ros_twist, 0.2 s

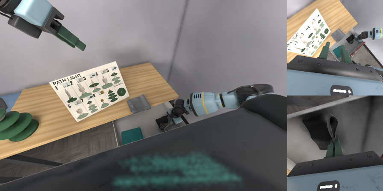R 353 -316 734, -1 11 -99, -99 -10 0, 3. L 454 83 1318, 39 -41 -83, -73 -68 -1, 35. Base. Head -17 49. Camera 96 -23 1434, 63 -19 -75, -29 -96 0

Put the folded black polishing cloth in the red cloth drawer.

right_twist: {linear: {x: -0.034, y: -0.003, z: -0.050}, angular: {x: 0.02, y: -0.13, z: 0.00}}
right_gripper: {position: 0.000}
left_twist: {linear: {x: 0.000, y: 0.000, z: 0.000}, angular: {x: 0.00, y: 0.00, z: 0.00}}
left_gripper: {position: 0.035}
cmd_vel: {linear: {x: 0.000, y: 0.000}, angular: {z: 0.00}}
head: {pan: 0.00, tilt: 0.00}
